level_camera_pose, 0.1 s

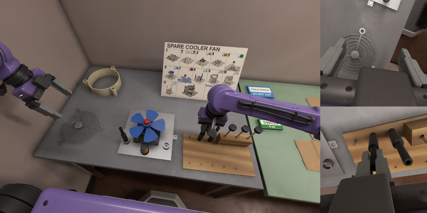R 194 560 288, 0 100 0, 99 0 -14, 12. L -347 406 310, 38 93 1, 3 0 -100, 94. Base. Head 8 54. Camera 680, 0 81 59, 100 0 0
R549640322500600500599500486012 L413602328538593501503500400094 B500500500 E500500

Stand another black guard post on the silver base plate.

R549635322500600500599500486000
